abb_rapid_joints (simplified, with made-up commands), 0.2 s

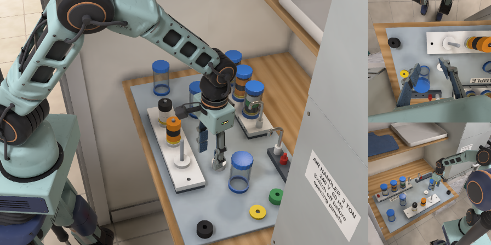R joints 16 30 35 113 -23 44 -1, 459 104 139, -1 1 -100, -56 83 1, 60. Torso joints 424. Base. Camera 430 -692 989, -4 73 -68, 100 6 1
MoveAbsJ [15.5,29.8,35.2,113.1,-23.5,44.4,-0.9], v10, fine, tool0;
g_MoveTo 60.2;
Set_torso [423.8];
Set_base [0.0,0.0,0.0];

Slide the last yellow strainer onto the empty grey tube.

MoveAbsJ [17.9,34.0,32.6,108.9,-25.7,44.3,-5.1], v300, fine, tool0;
Set_base [0.1,-0.2,0.0];
